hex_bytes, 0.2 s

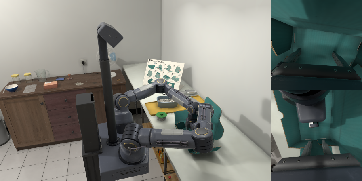R 380 853 1053, 1 100 2, 98 -1 21, 34. L 353 920 1178, 1 100 0, 21 0 -98, 110. Base. Camera 935, -2 43 90, 100 4 0

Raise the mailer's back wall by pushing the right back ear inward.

7F67F582780D7ED7F8BE480080080080080080000A800800800
